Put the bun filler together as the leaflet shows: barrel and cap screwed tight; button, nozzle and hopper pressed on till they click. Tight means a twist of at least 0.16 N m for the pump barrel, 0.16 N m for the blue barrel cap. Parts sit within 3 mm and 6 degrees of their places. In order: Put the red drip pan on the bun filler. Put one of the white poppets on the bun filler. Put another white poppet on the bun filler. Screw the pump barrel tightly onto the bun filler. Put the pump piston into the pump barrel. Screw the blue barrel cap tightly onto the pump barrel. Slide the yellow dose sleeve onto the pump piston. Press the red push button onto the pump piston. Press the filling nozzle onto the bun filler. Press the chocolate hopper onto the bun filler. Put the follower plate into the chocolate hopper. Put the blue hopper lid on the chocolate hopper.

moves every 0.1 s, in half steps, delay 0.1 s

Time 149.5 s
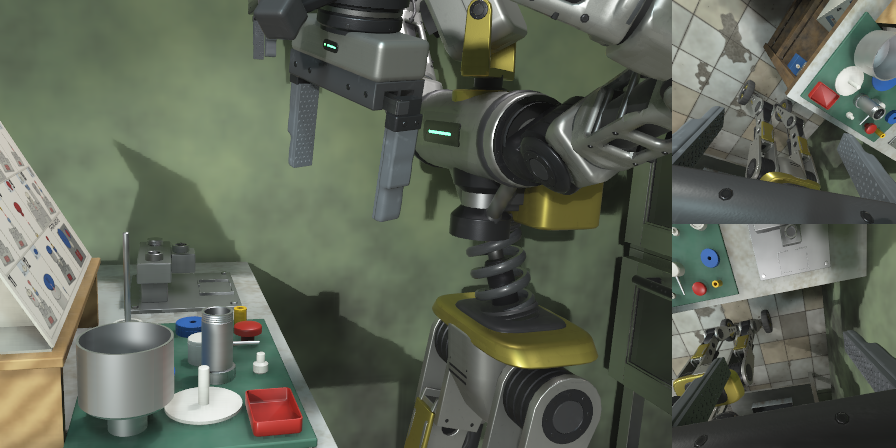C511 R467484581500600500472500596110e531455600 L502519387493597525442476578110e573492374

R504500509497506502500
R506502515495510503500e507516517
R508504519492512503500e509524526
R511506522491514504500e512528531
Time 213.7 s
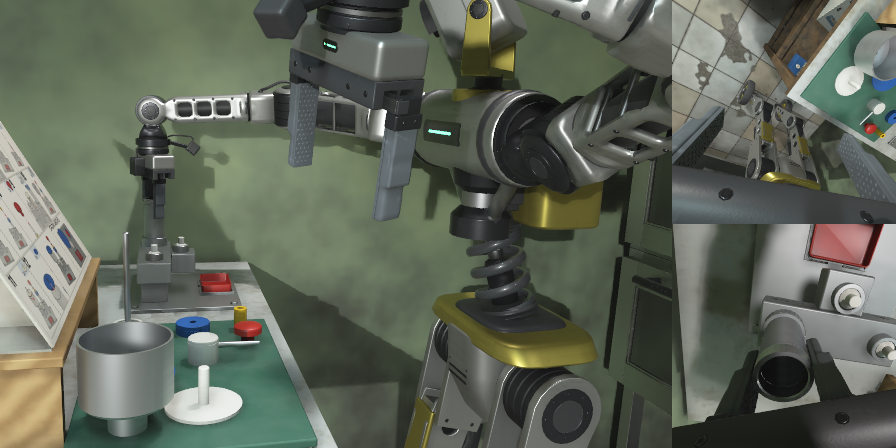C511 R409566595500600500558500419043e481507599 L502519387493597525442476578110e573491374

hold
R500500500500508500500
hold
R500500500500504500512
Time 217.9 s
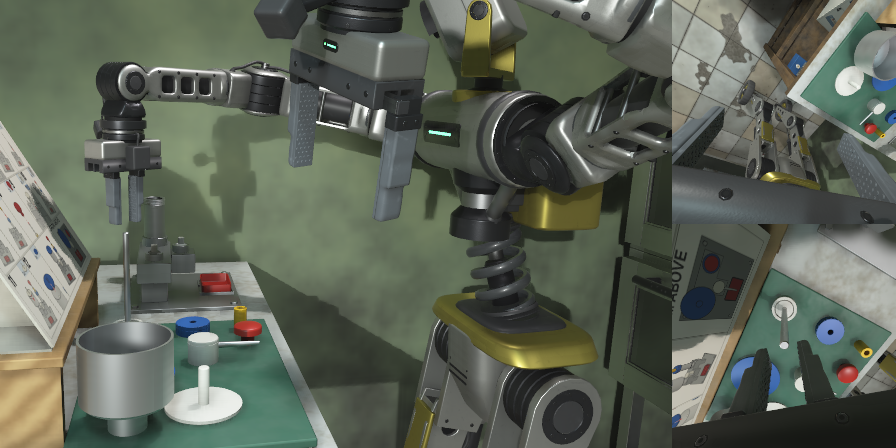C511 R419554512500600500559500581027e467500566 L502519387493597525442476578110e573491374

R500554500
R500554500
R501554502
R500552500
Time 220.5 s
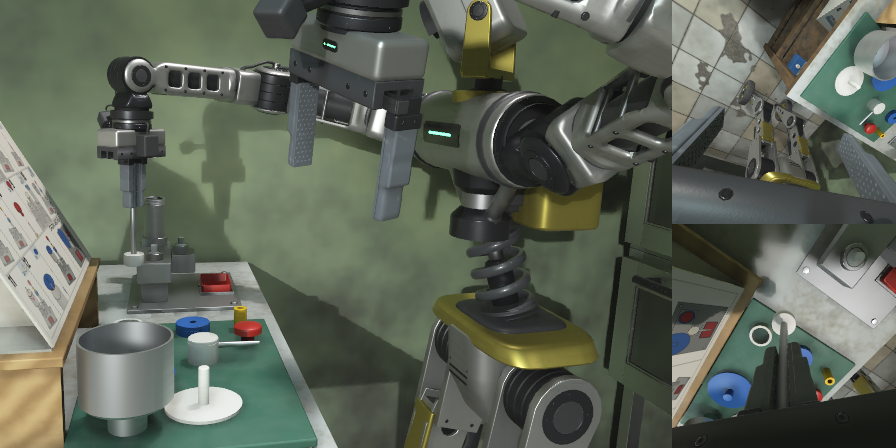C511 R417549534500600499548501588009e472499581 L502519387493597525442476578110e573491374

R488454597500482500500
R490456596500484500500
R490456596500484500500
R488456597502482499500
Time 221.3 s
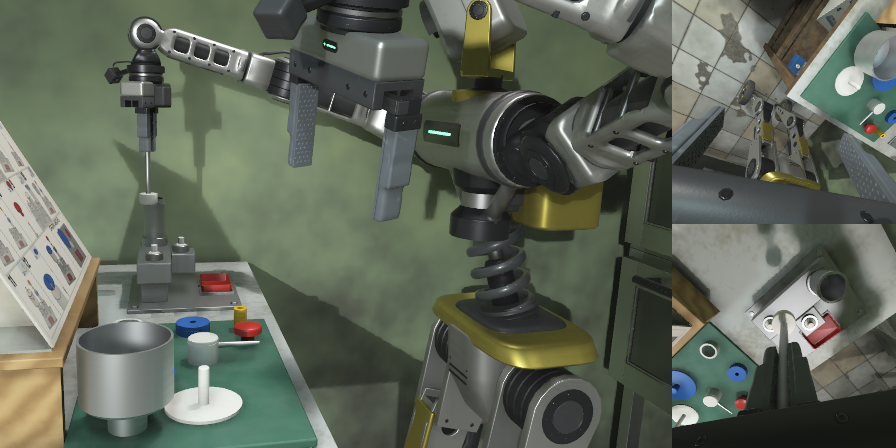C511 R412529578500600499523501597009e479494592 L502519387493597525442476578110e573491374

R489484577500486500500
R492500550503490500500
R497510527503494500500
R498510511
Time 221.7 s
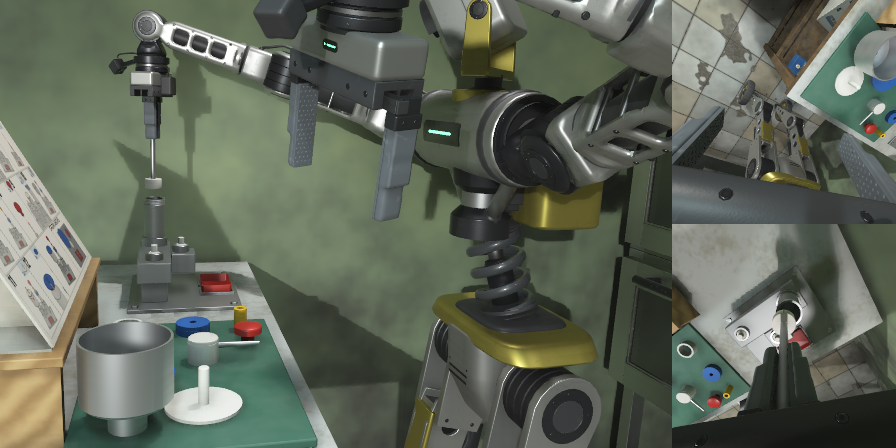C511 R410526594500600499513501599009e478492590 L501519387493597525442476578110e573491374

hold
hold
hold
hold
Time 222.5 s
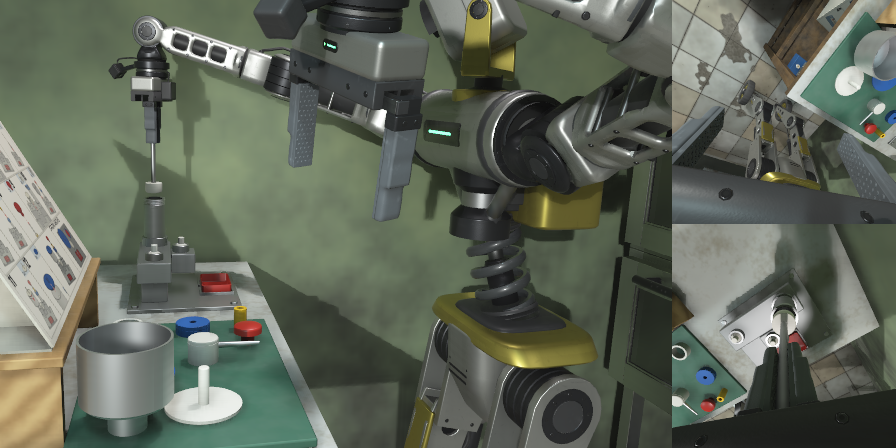C511 R409529595500600500511500599009e478493590 L502519387493597525442476578110e573491374

R502524499
R500530500
R500538500
R500550500
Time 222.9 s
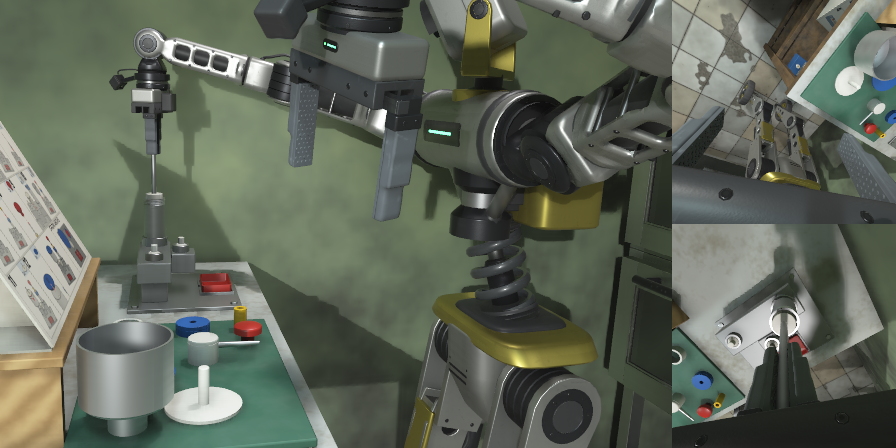C511 R409535595500600500511500599009e479496593 L502519387493597525442476578110e573491374

R500560500
R500562500
R500558500e505516511
R500544500
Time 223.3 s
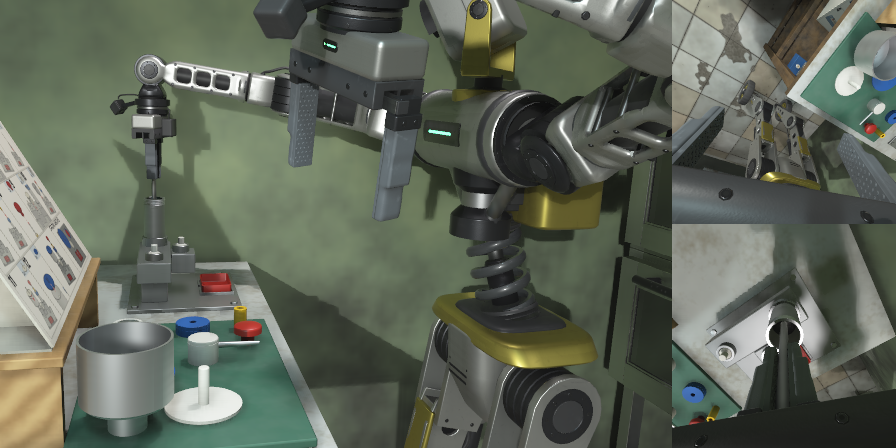C511 R409548596500600500511500599009e481501597 L502519387493597525442476578110e573491374

R500526500
R502512499
hold
hold
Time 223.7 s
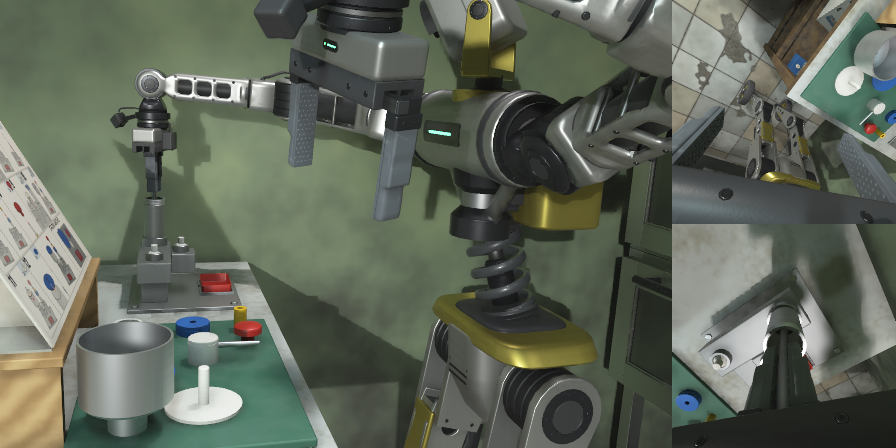C511 R409553595500600500512500599009e481503598 L502519387493597525442476578110e573491374

hold
R500502500500500500513
hold
hold
hold
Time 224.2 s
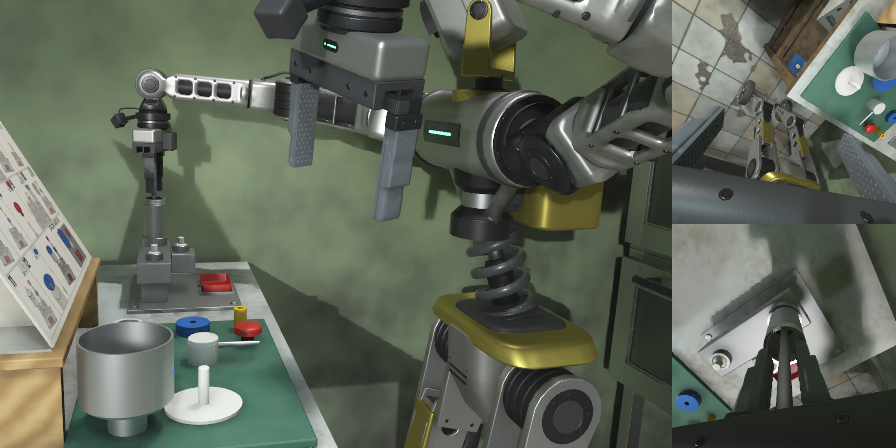C511 R409553595500600500512500599022e481503598 L502519387493597525442476578110e573491374

R500494500
R500482500
R500462500
R500438500
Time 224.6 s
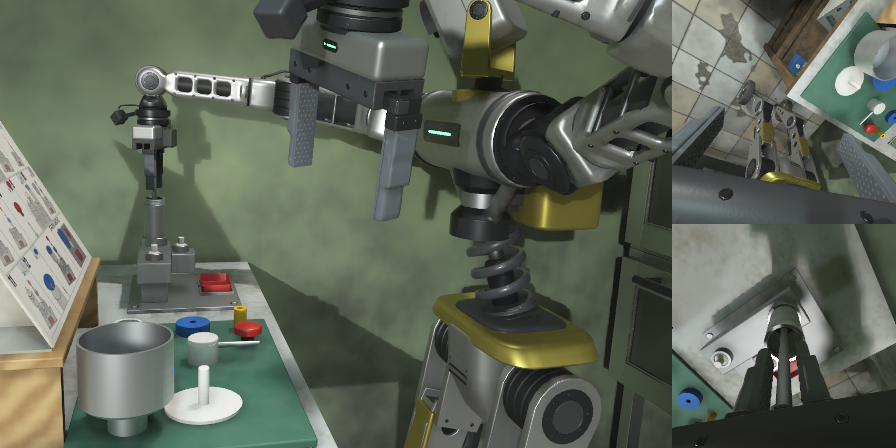C511 R409551596500600500512500599022e481503598 L502519387493597525442476578110e573491374

R500420500
R500410497500498500500
R506422488500492500503
R513446474500482500500
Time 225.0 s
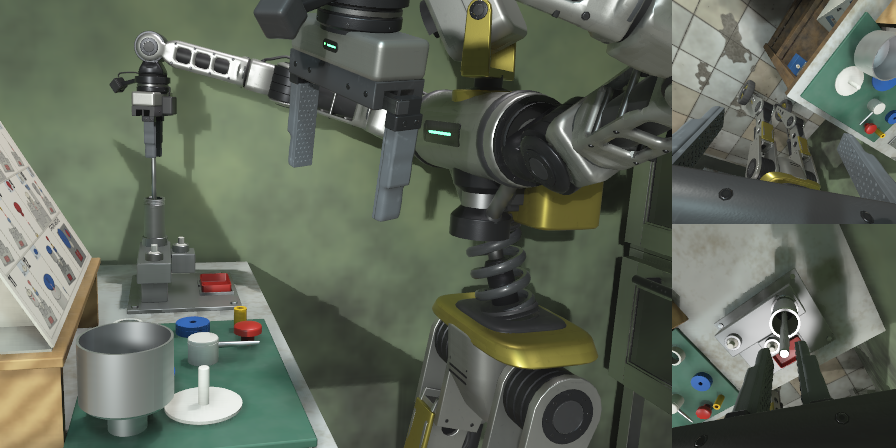C511 R410533595500600500510500599022e480496594 L502519387493597525442476578110e573491374

R520480456500468500508
R529514437500454500500e523506533
R534542427500448500505e522514534
R536556423499446498500e516518526
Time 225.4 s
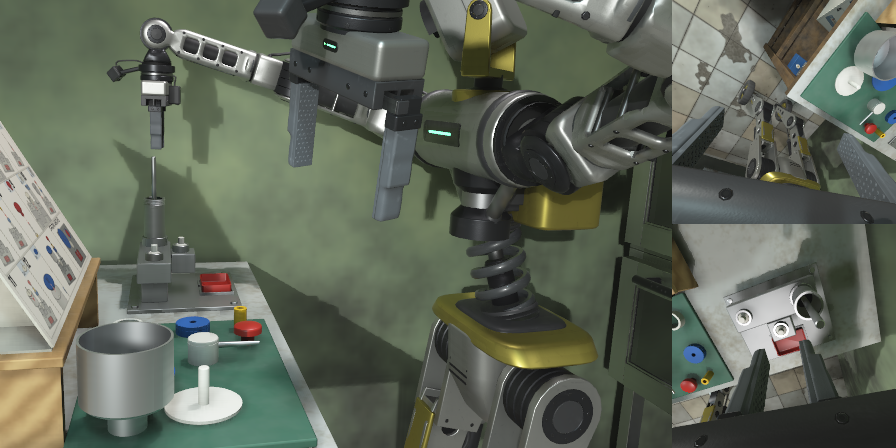C511 R415531584499600500482500598035e483494597 L502519387493597525442476578110e573491374

R536562423499444498506e508524519
R536564423500444500500e504524512
R536564423500444500505e502518506
R536564423499446498500
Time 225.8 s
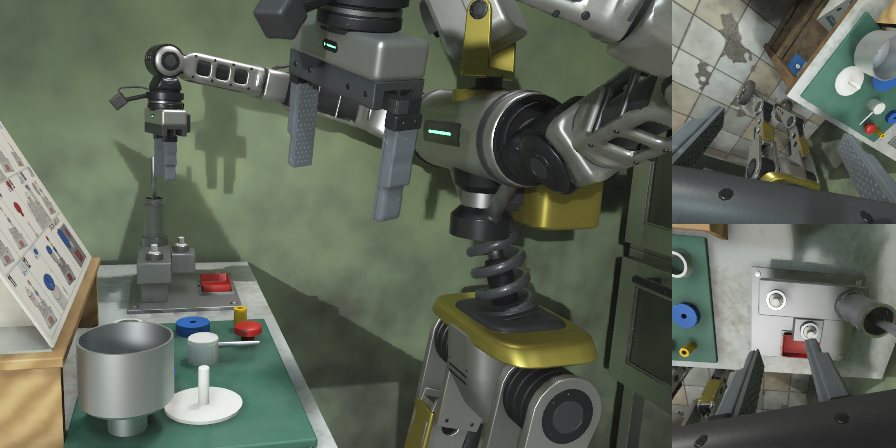C511 R423544567499600501443499582046e485499602 L502519387493597525442476578110e573491374

R535562421499446498505
R536562423500446500500
R534562424500446500506
R534564424499446498500
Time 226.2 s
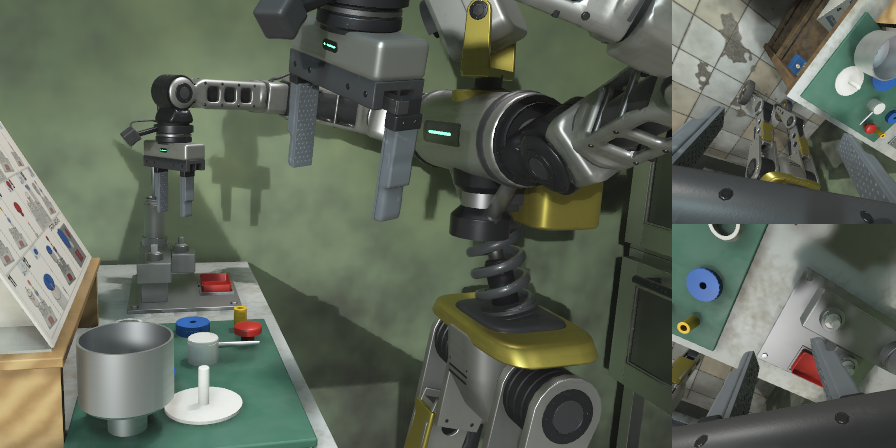C511 R431558550500600501415499552057e483503600 L502519387493597525442476578110e573491374

R534564424499446498505
R535564426500446500500e476516470
R534566427498448501505e474516464
R532570428498450501500e474522460
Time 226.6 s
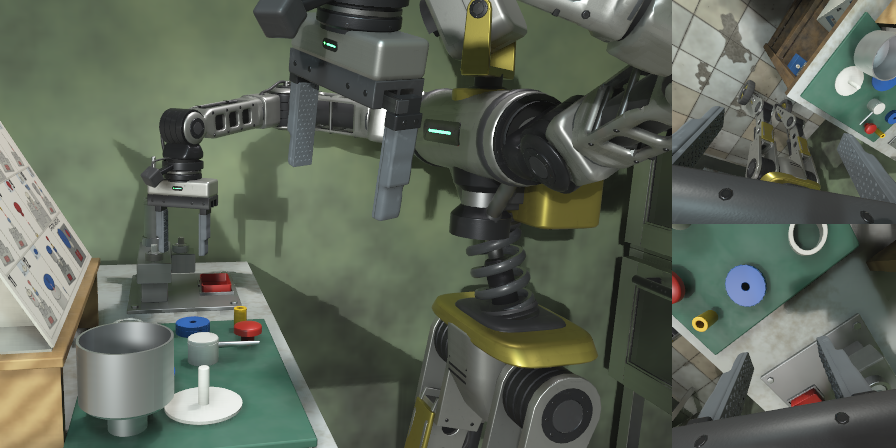C511 R438573533500600501401500513067e478507594 L502519387493597525442476578110e573491374

R531570436500454500503e474528457
R525564445500460500500e478522459
R518552463500472500500e485520469
R509536481500486500500
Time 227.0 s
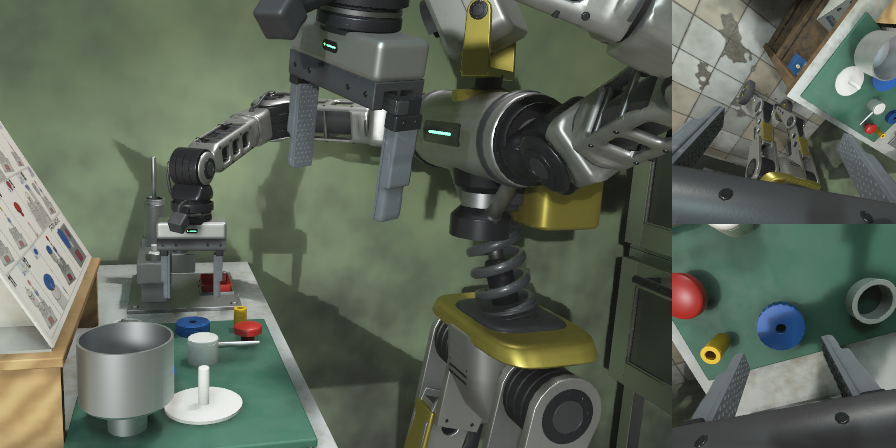C511 R445587520500600500402500480070e472512584 L502519387493597525442476578110e573491374

R503522493
hold
hold
hold
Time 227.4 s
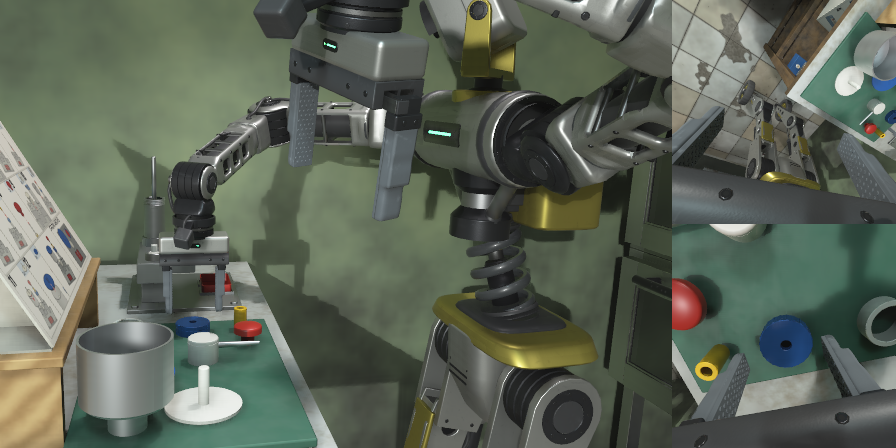C511 R445591518500600500403500476070e471515582 L502519387493597525442476578110e573491374

hold
R500506500
R498514501
R498526501499498498500
R497534500
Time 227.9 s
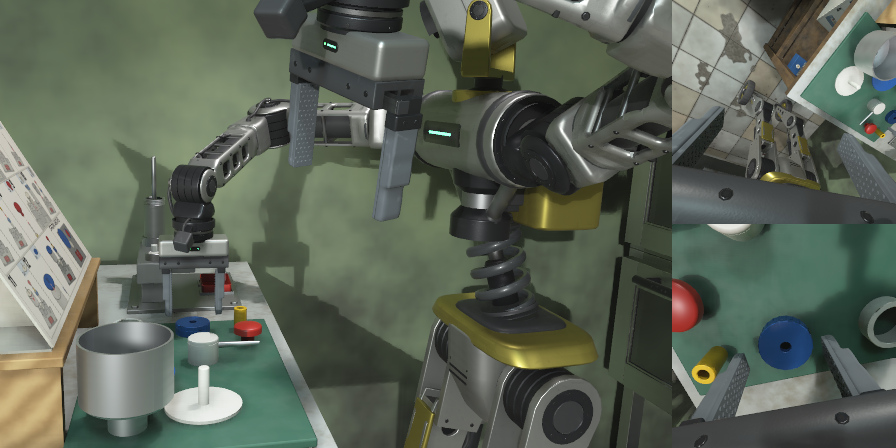C511 R445593518500600500403500476070e471515582 L502519387493597525442476578110e573491374

R497528500
R498518501
R500508500
hold
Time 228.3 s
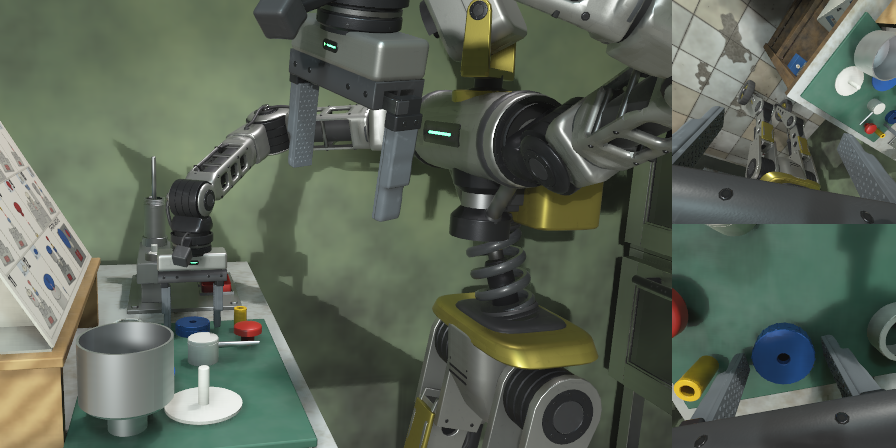C511 R445599518500600500403500476070e471518581 L502519387493597525442476578110e573491374

R500500500
R500500500500500500474
hold
hold
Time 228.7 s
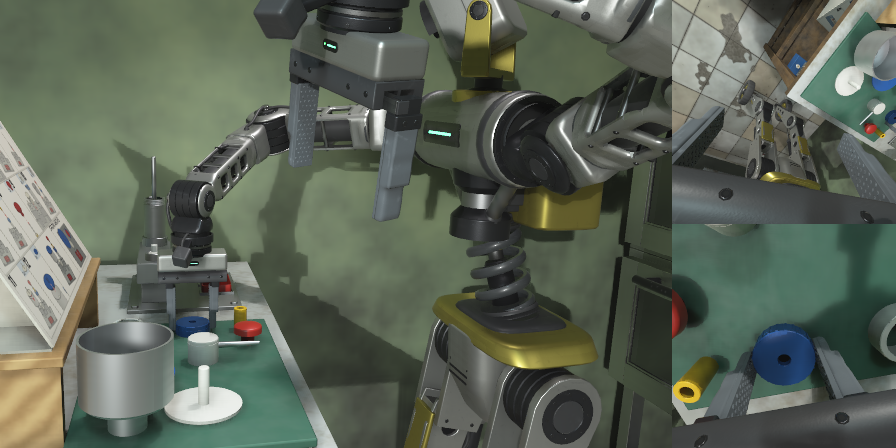C511 R445599518500600500403500476055e471519581 L502519387493597525442476578110e573491374

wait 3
R500488500
R501474502
R499450506
R494428512500498500500
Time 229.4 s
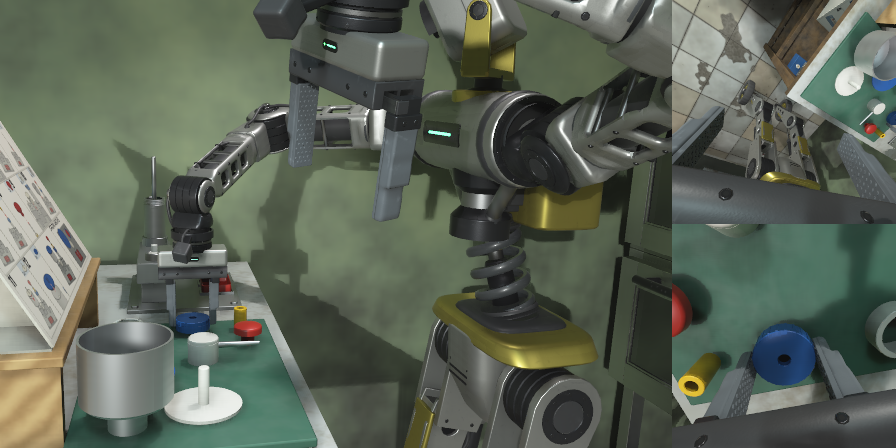C511 R445596519500600500403500476055e471517581 L502519387493597525442476578110e573491374

R485416528500492500500e513458528 Le500498500
R478414545500488500500e519458538
R475418557500486500500e523464540
R470424565500484500500
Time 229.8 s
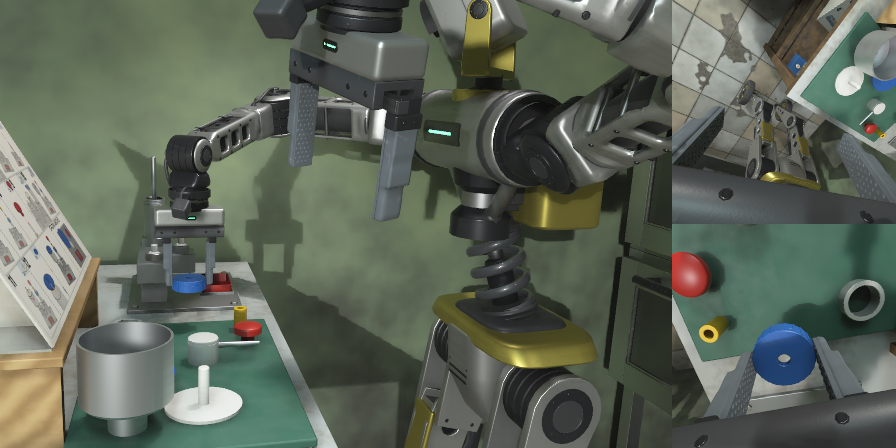C511 R442579525500600500404500471055e474509588 L502519387493597525442476578110e573491374

R467428570502482499500
R466432573502480499500
R464436577500480500500
R462438578500480500500
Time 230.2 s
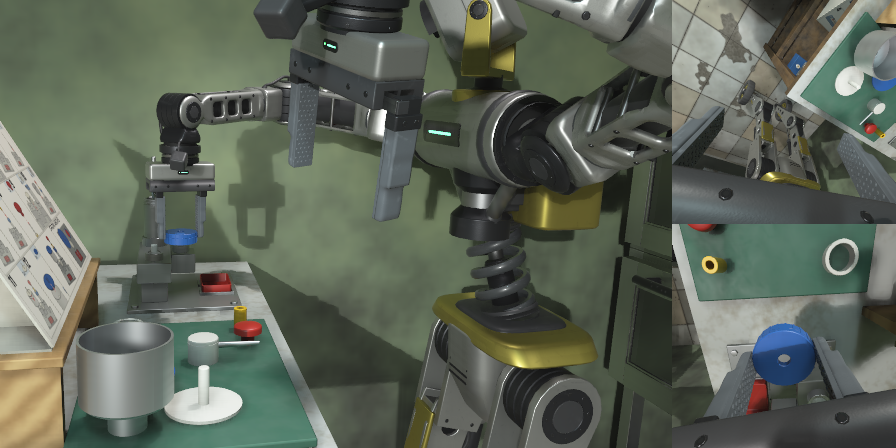C511 R435563540500600500409500458055e480504596 L502519387493597525442476578110e573491374

R464440580500480500500
R464442580500480500500
R462442578501480502500e510480507
R462442578503478500500e504478499
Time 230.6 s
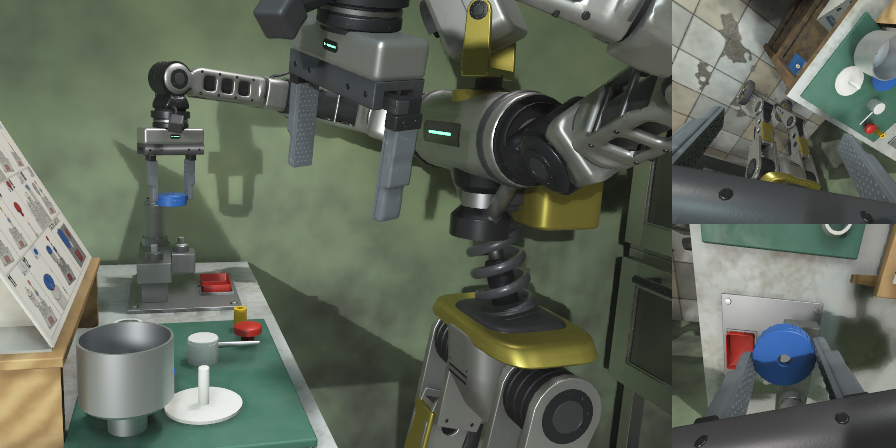C511 R427549557500600499417500444055e484502601 L502519387493597525442476578110e573491374

R464442580503478500500e498480494
R462444581500480500500e494478487
R460444582500478500500
R462450581501478502500
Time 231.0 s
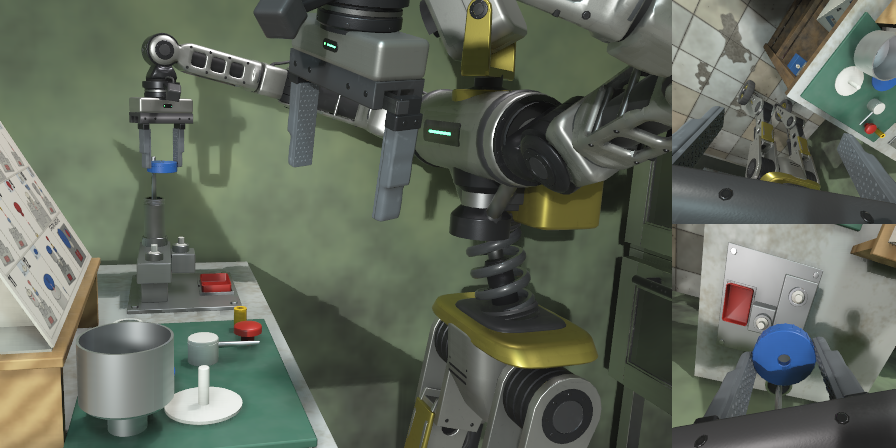C511 R419538573501600499426500433055e484497600 L502519387493597525442476578110e573491374

R463462576501480502500
R466480569503482500500
R476508549503486500500
R487532526503492500500
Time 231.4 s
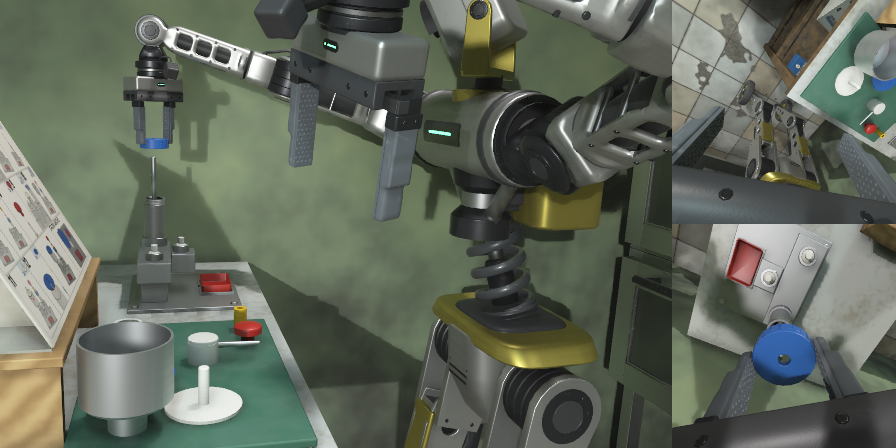C511 R411528592501600499438499421055e479493592 L502519387493597525442476578110e573491374

R494538512
R498530504
R499516498
hold
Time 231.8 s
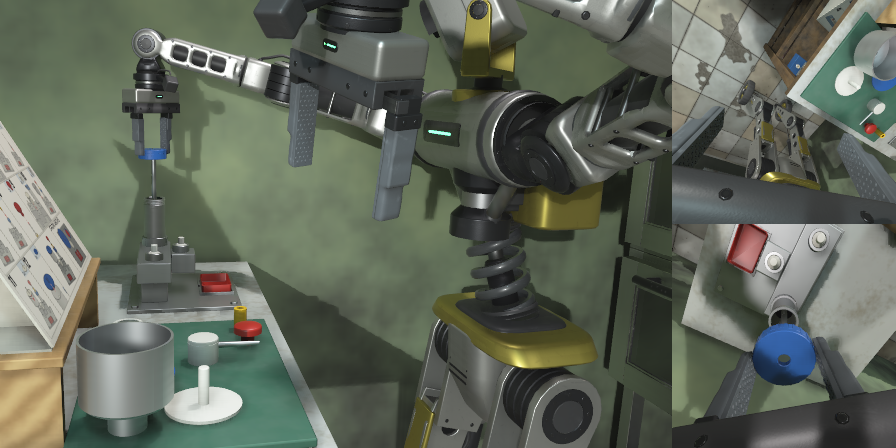C511 R409534596501600500441500419055e478496592 L502519387493597525442476578110e573491374

hold
hold
R503504500
R506508498
R503510498
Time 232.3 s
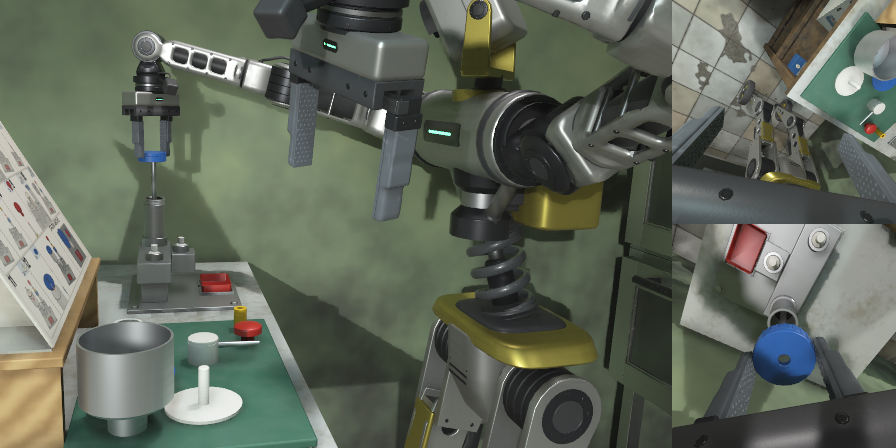C511 R409535596501600500441500419055e479497593 L502519387493597525442476578110e573491374

R502508499
R500506500
hold
hold
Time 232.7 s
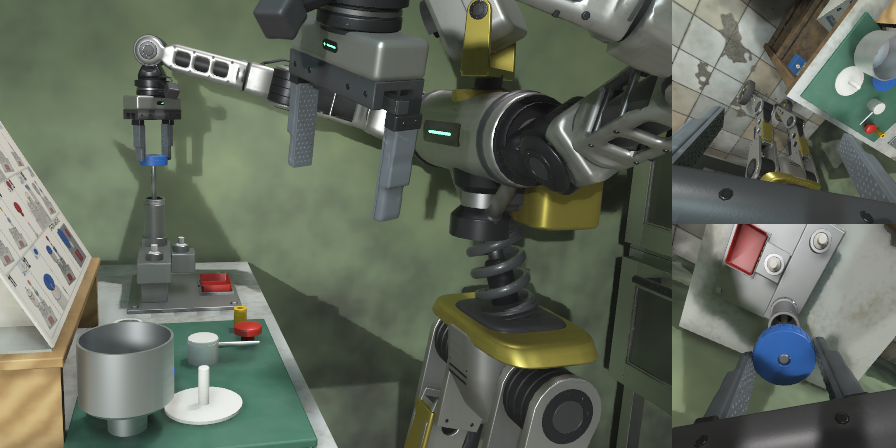C511 R410537595501600500441500419055e480498594 L502519387493597525442476578110e573491374

hold
R500508500
R500522500
R500540500
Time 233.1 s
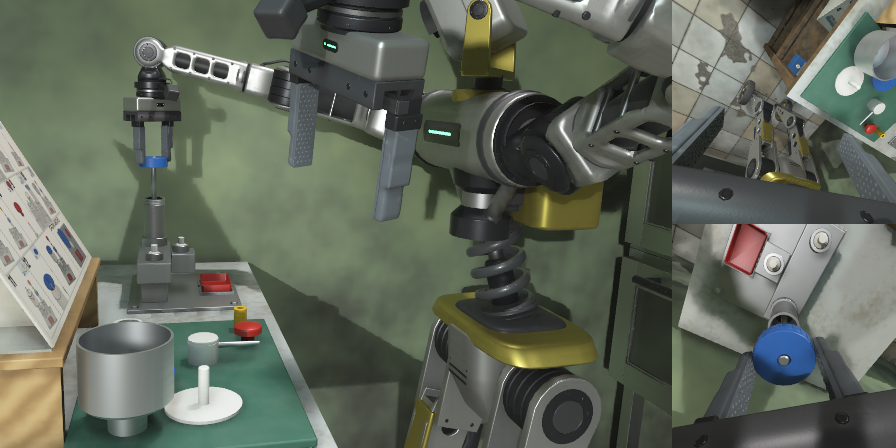C511 R409539595501600500441500419055e480498594 L502519387493597525442476578110e573491374

R500552500
R500556503
R500554503e507514510
R500540500
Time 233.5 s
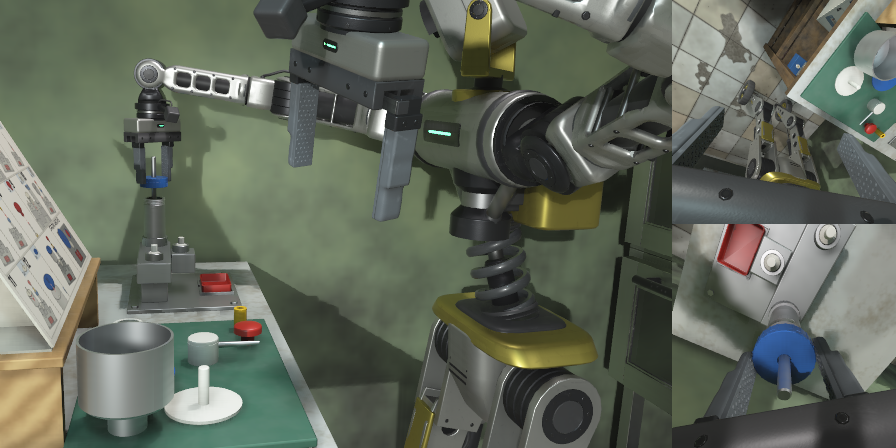C511 R409550596501600500441500419055e481503597 L502519387493597525442476578110e573491374

R500522500
R500514500
R500512500
hold
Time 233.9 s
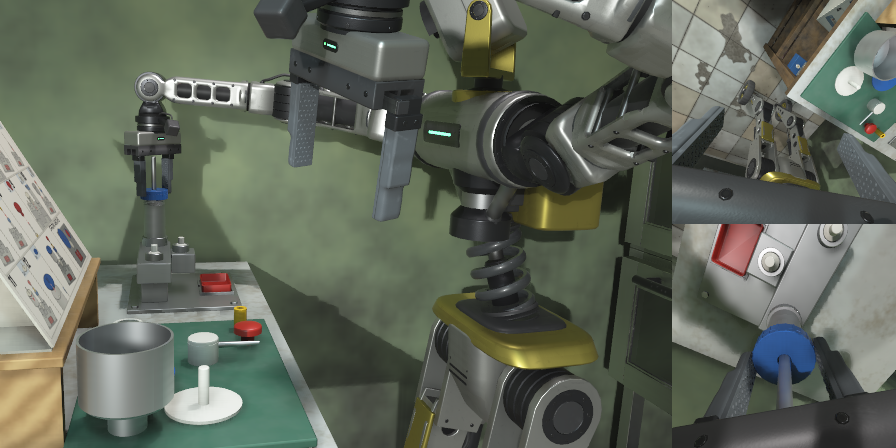C511 R409555596501600500441500419055e481504598 L502519387493597525442476578110e573491374

hold
hold
R498504501501546502500
R497504500501592502500
R497504500500608500500
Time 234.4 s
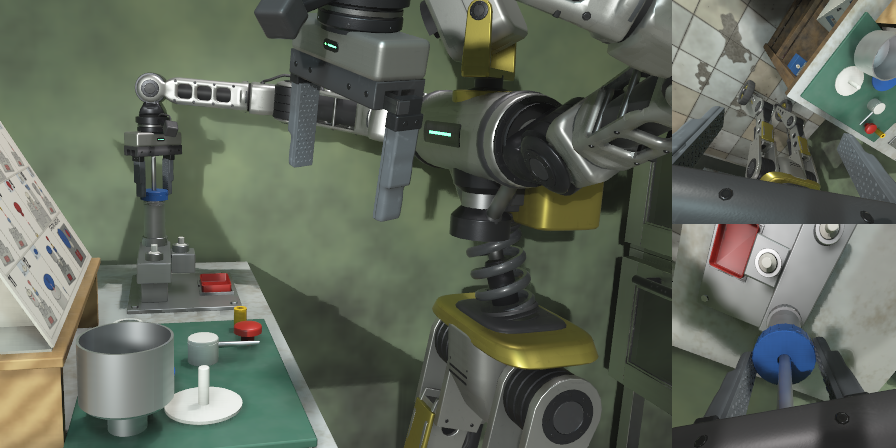C511 R410555596500600500430500428055e481505598 L502519387493597525442476578110e573491374

R497504500500610500500
R497504500500612500500e499496498
R496504501500612500500
R497502502500612500500
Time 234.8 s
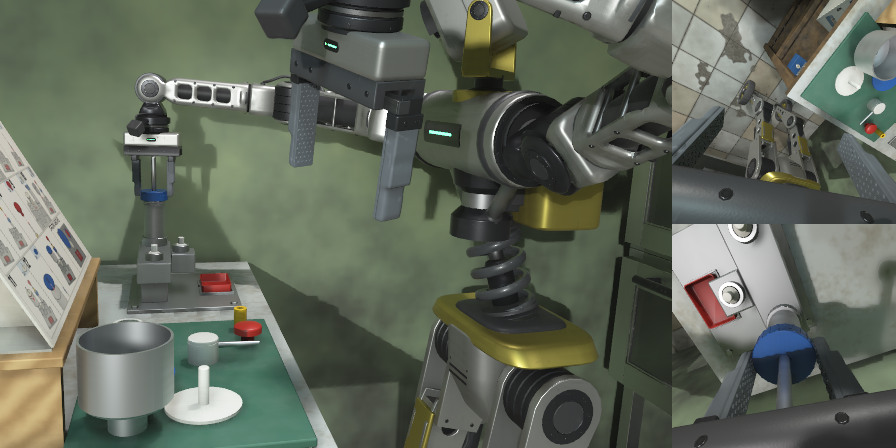C511 R409555596500600500400500503055e481505598 L502519387493597525442476578110e573491374

R497502502500612500500
R497502502500610500500e499496498
R497502502500610500500
R497502502500612500500
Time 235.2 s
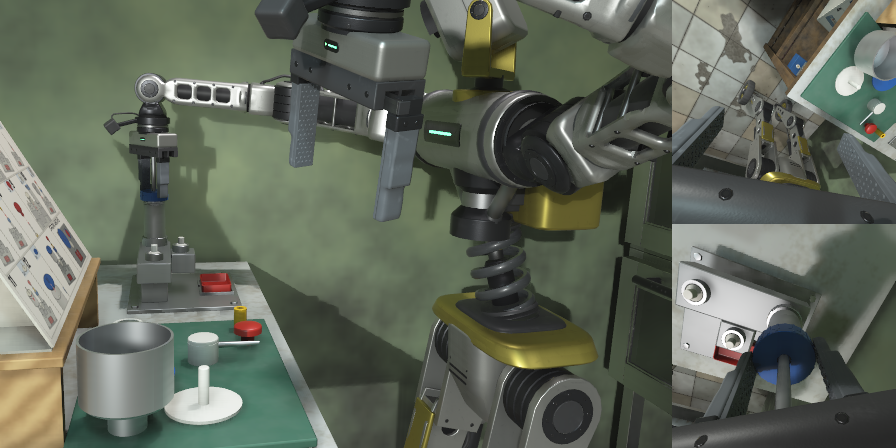C511 R409555596500600500435500576055e481505598 L502519387493597525442476578110e573491374

R497502502500612500500
R497502502500612500500e499496498
R498502504500612500500
R498502504500610500500
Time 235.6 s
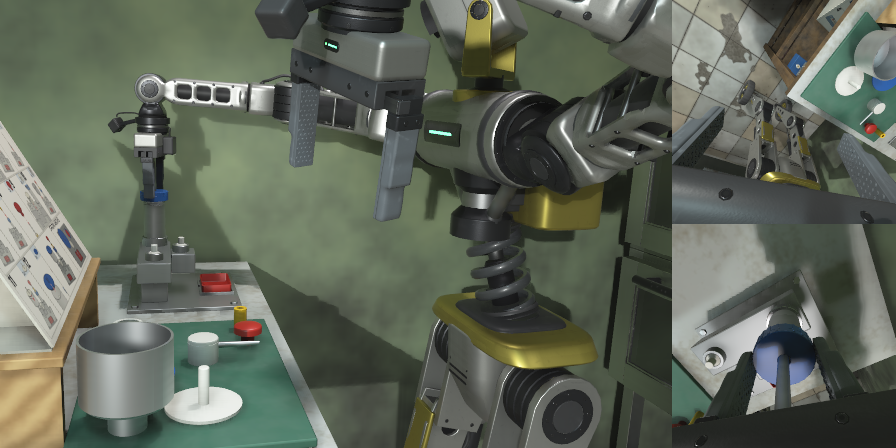C511 R409556596500600500513500599055e481504598 L502519387493597525442476578110e573491374

R500502503500610500500
R500502503500612500500e501496502
R500502503500612500500
R500502503502612499500
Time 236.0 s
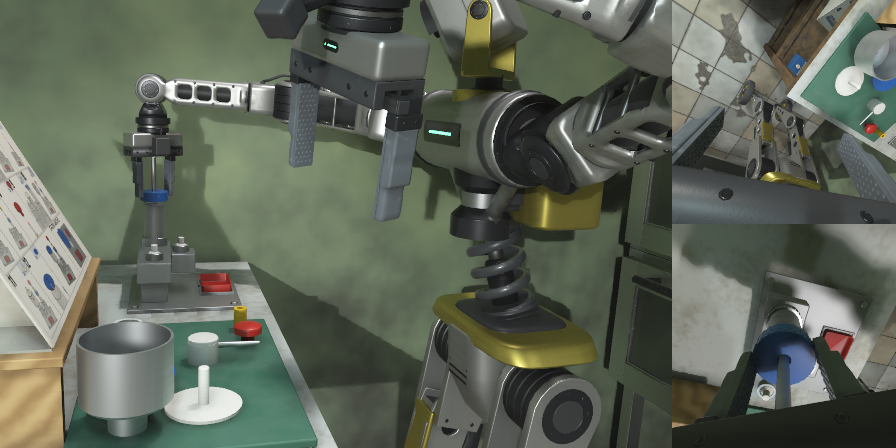C511 R409556596500600499582500557055e481504598 L502519387493597525442476578110e573491374

R500502503502612499500
R500502503500610500500e500492500
R500502503500610500500
R500502500502612499500
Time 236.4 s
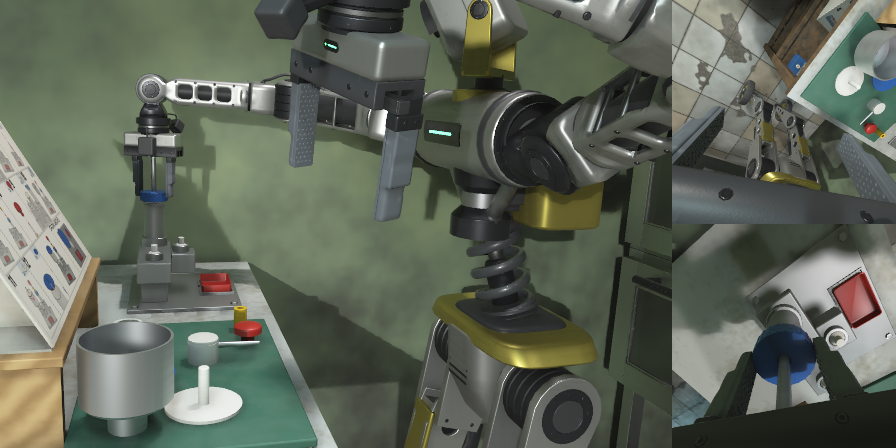C511 R409556596500600499597500477055e482504598 L502519387493597525442476578110e573491374

R500500500502604499500
R498500501500564500500
R498500501500522500500
hold
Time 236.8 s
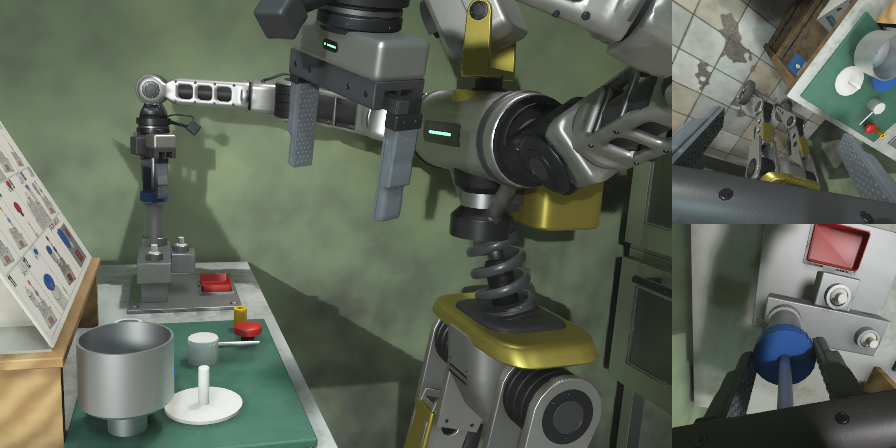C511 R410556596500600500560500420055e482504598 L502519387493597525442476578110e573491374

hold
R498500501500500500513
hold
hold
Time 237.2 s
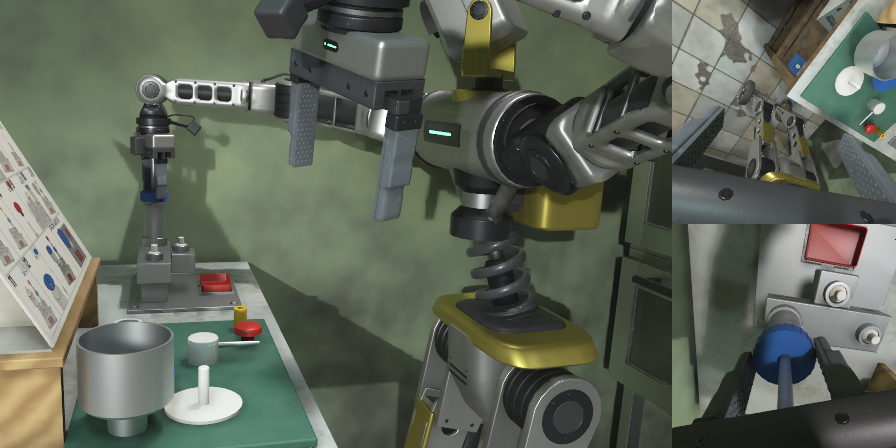C511 R409556596500600500558500419068e482504598 L502519387493597525442476578110e573491374

hold
R502500499500492500500
R500500500500454500500
R500500500500414500500
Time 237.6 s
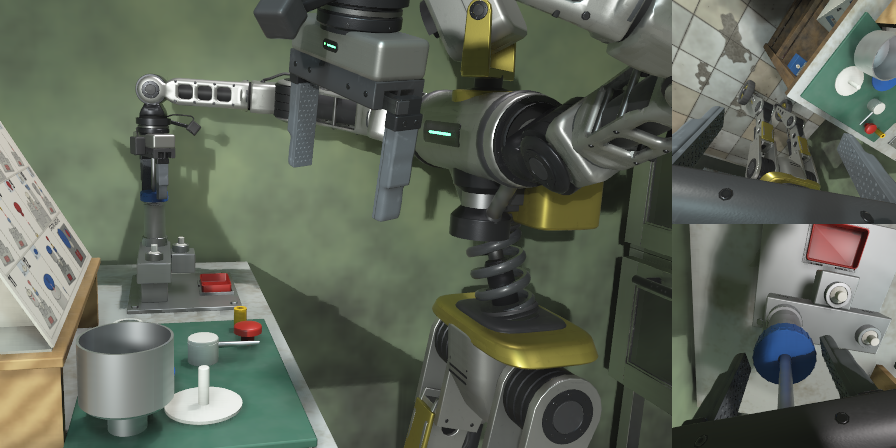C511 R409556596500600500564500423068e482504598 L502519387493597525442476578110e573491374

R500500500500398500500e497498500
R500500500500394500500
R500498500500394500500
R500500500500394500500
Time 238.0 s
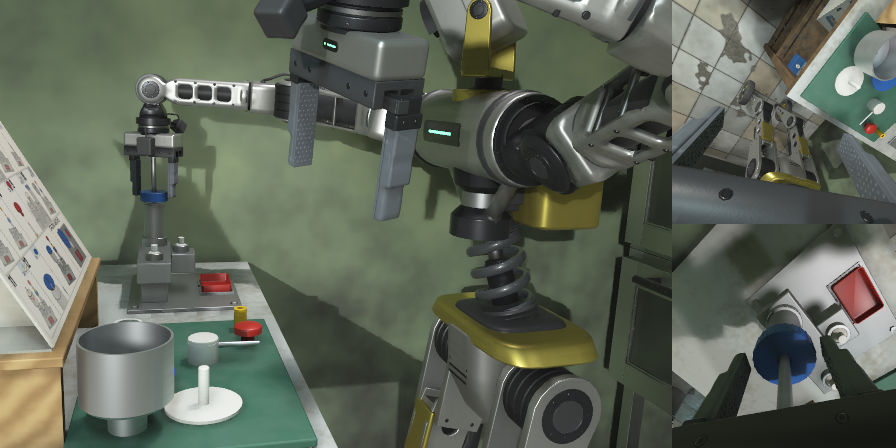C511 R409556596500600500599500490068e481504598 L502519387493597525442476578110e573491374

R500500500500394500500e500498500
R500500500500394500500
R500498500500394500500
R500500500500394500500
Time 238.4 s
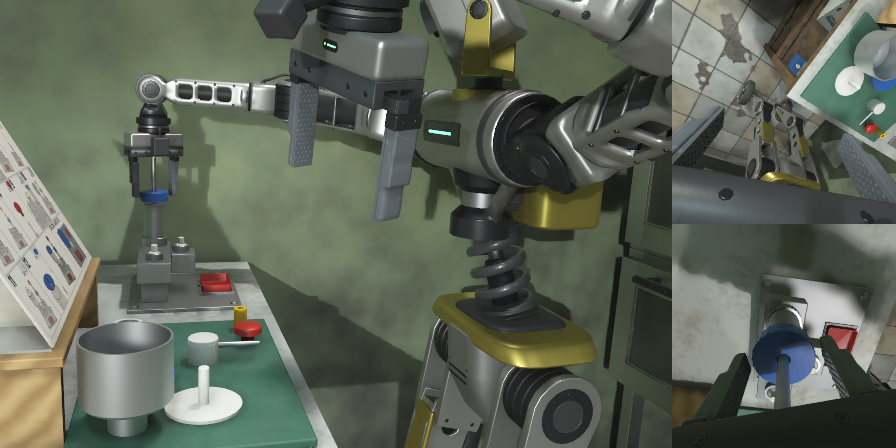C511 R409556596500600500576500565068e482504599 L502519387493597525442476578110e573491374

R498500501500394500500
R500500500502394499500e498496497
R500500500500394500500
R499498498500394500500
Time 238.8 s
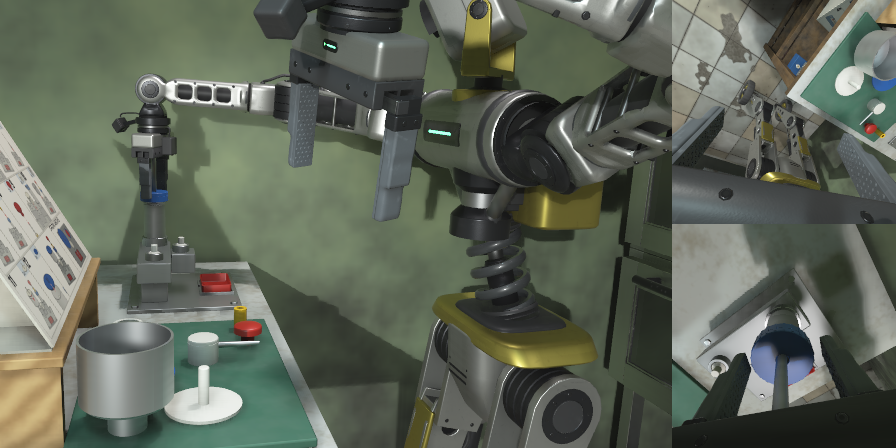C511 R409556596500600500505500600068e481504598 L502519387493597525442476578110e573491374

R500500500500396500500
R500500500500394500500e499494498
R500500500500394500500
R499498498500394500500
